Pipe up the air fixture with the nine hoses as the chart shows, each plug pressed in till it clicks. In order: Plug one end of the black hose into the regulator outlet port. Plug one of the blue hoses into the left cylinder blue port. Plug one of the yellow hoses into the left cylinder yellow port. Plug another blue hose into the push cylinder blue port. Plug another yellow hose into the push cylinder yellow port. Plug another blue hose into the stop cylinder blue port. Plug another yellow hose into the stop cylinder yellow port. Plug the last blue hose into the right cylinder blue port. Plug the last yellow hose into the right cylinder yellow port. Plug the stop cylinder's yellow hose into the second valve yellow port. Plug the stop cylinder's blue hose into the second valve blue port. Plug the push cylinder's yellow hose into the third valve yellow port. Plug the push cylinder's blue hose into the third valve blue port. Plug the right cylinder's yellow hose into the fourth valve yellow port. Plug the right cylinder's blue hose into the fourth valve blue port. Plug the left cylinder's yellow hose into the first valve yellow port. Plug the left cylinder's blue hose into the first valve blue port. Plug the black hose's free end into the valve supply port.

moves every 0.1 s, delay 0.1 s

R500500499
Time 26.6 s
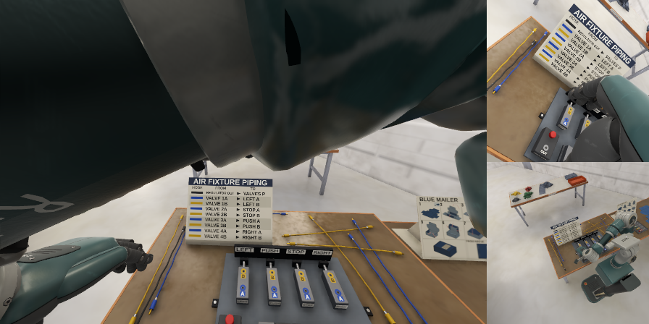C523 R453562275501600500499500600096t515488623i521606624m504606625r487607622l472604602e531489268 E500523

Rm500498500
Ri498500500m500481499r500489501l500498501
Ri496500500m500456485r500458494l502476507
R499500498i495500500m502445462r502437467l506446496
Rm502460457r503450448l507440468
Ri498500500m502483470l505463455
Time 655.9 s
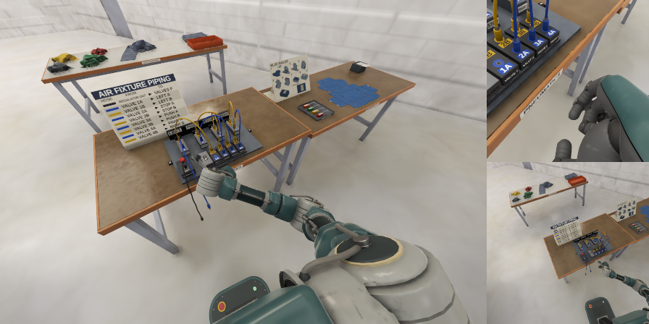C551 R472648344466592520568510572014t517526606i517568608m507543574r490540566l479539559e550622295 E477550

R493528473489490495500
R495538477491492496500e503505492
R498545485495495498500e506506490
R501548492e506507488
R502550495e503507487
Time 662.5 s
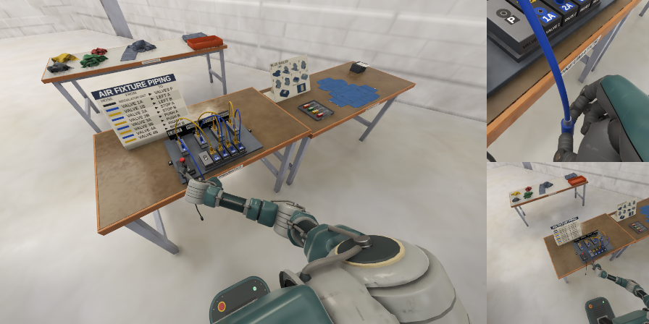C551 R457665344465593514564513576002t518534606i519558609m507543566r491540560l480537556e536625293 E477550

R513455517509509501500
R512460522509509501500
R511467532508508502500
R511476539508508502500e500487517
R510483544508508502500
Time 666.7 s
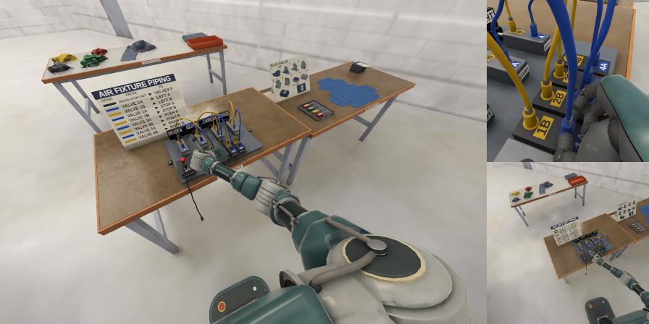C551 R460660392470583548582497557002t518534606i519559609m507543566r491540560l480537556e521613306 E477550

R501514497
R501516497499500499500
R501517498
R500515498
R501516498
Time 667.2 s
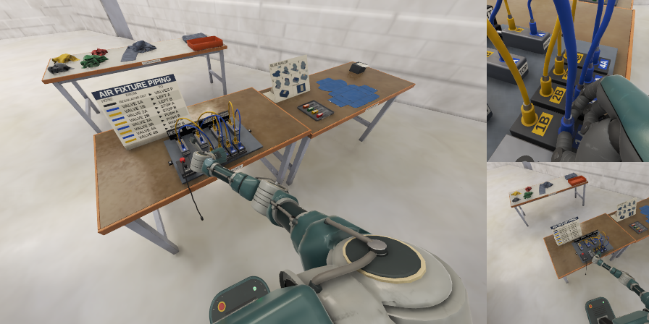C551 R460662393471583548582496557002t520534606i519559609m507543566r491540560l480537556e519613306 E477550

R501518498
R501519498l499499500
R501519498
hold
hold
R501510498t500513494i502485492
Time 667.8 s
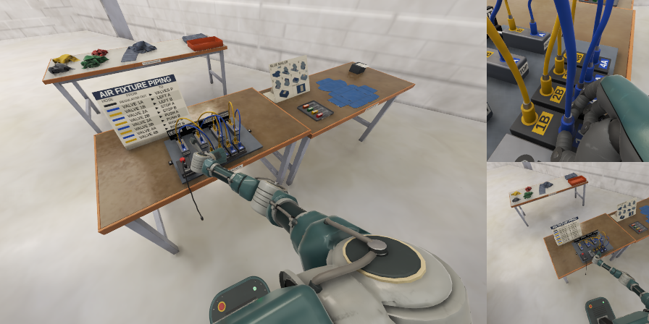C550 R459662393471582549582495557002t520534605i519559608m507543566r491540559l479536556e519613307 E477550

R501503497t500500501i500499500
R501501497t500499500i500501500
Rt500498500i500502500
R501500497t500497499i500503500
R501499496t500497500i500503500
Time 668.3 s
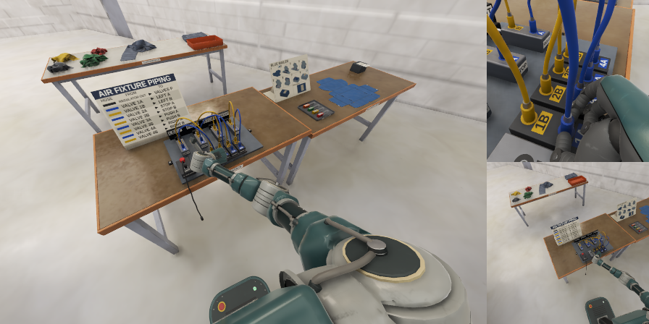C551 R460662391471583547582496557004t521533605i519560608m507543566r491540559l479536556e520613305 E477550

R504497492t499493501i499509500m500500503r500500502l500501501
R508493487t498495501i498509500m500500505
R513485480t497497501i498505500m500500506
R515477476501500501500i499500500r500500502l501501501
R516473473501500502500m500500503e531507495
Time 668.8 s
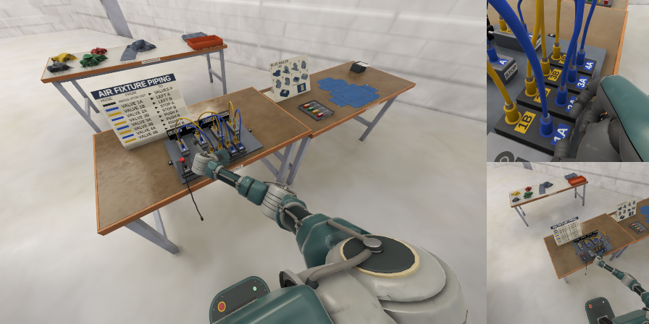C551 R465657385471583547582497557015t518526606i517570608m507543572r491540561l479537557e527616303 E477550

R516473473502500502500r500500502l500501501e530505495
R516473473502500503500r500500502e528505493
R516473473502500504500l500500501e526504492
R516473473502500504500r499500502l500500501e525503492
R515475474502500503500e522502493
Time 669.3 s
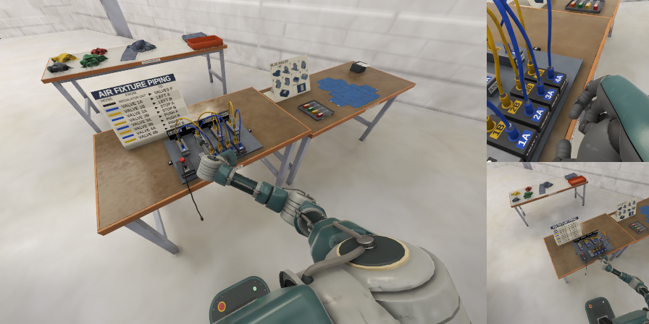C551 R474643371466580550582500557015t517526606i517568608m507543574r491540564l479538558e543620299 E477550

R509484483501500502500r500500502l500501501
hold
hold
hold
hold
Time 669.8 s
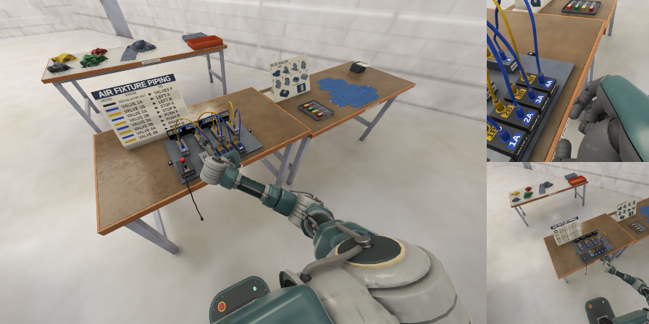C551 R477637366464578551582501557015t517526606i517568608m507543574r490540566l479539559e549620297 E477550

hold
B500503502
B499510506
B497521513
B495533520
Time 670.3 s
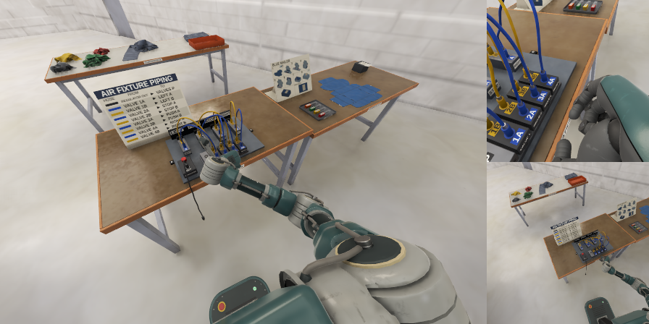C551 R477638365464578551582501557015t517526606i517568608m507543574r490540566l479539559e548620297 E477550

B494543526
B493551531
B492557535
B491561537
B490563538
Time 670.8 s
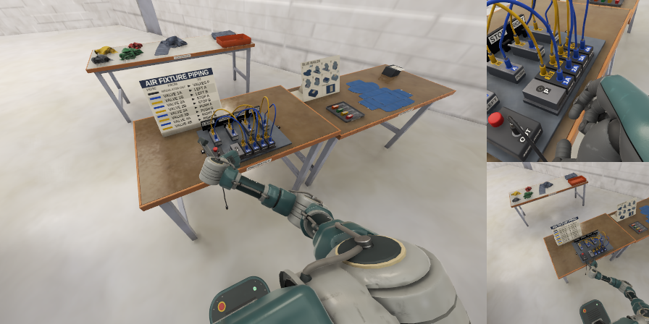C551 R477637365464578551582501557015t517526606i517568608m507543574r490540566l479539559e552620298 E477550

B490563539
B491562538
B492558535
B492552532
B493544527
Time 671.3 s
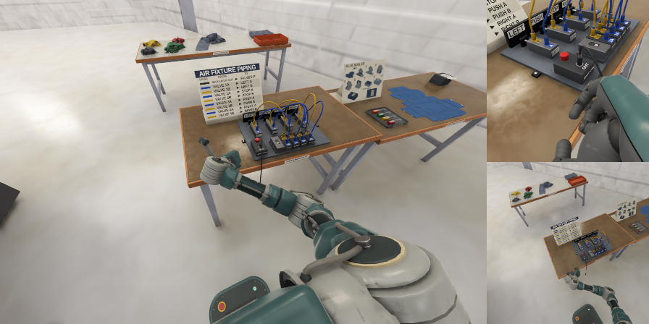C551 R478637366464578551582501557015t517526606i517568608m507543574r490540566l479539559e553620298 E477550

B495534521
B497524515
B499513509
hold
hold
